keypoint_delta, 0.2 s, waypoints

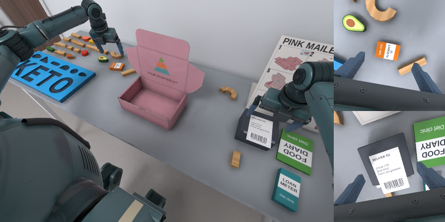R 329 418 276, 9 99 14, 85 -1 -52, 110. L -292 432 720, 4 98 18, 98 -1 -18, 100. Base. Camera 1303, -1 80 61, 100 1 0

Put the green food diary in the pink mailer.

R555499488492501488491501487 L501532510497502498496499493 B500500500
